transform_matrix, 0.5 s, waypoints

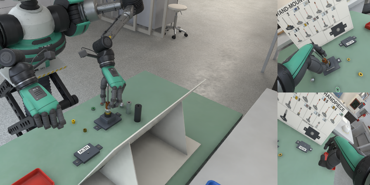R 530 -237 152, 3 7 -100, 100 0 3, 11, tips 18 28 106, 18 66 108, 6 43 74, -9 40 66, -21 39 60. L 500 11 92, -2 -26 -97, -100 6 1, 28, tips 15 -26 124, 24 -69 126, 6 -69 125, -10 -41 61, -22 -40 56. Base. Camera 1066 -528 656, -51 66 -55, 76 64 6
right matrix: -0.006 1.000 0.027 0.530 0.998 0.005 0.068 -0.237 0.068 0.027 -0.997 0.152; gripper: 0.011; thumb: 0.018 0.028 0.106; index: 0.018 0.066 0.108; middle: 0.006 0.043 0.074; ring: -0.009 0.040 0.066; little: -0.021 0.039 0.060
left matrix: -0.054 -0.998 -0.021 0.500 -0.965 0.058 -0.255 0.011 0.256 0.006 -0.967 0.092; gripper: 0.028; thumb: 0.015 -0.026 0.124; index: 0.024 -0.069 0.126; middle: 0.006 -0.069 0.125; ring: -0.010 -0.041 0.061; little: -0.022 -0.040 0.056
base: 0.000 0.000 0.000

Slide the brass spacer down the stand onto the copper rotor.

right matrix: -0.006 1.000 0.027 0.526 0.998 0.005 0.068 -0.224 0.068 0.027 -0.997 0.141; gripper: 0.010; index: 0.018 0.064 0.107; ring: -0.010 0.040 0.066
left matrix: -0.054 -0.998 -0.020 0.501 -0.965 0.057 -0.255 0.012 0.256 0.006 -0.967 0.112; index: 0.024 -0.069 0.125; middle: 0.007 -0.068 0.125; ring: -0.010 -0.040 0.065; little: -0.021 -0.039 0.059
